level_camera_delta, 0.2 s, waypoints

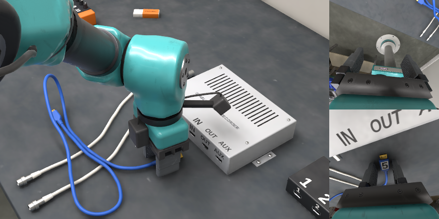R -17 605 559, -1 100 0, 45 0 -89, 38. L -405 374 663, 0 100 0, 71 0 -71, 94. Camera 618, -1 67 75, 100 2 0

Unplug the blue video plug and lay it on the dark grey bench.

R498460499500499500513 L500500500
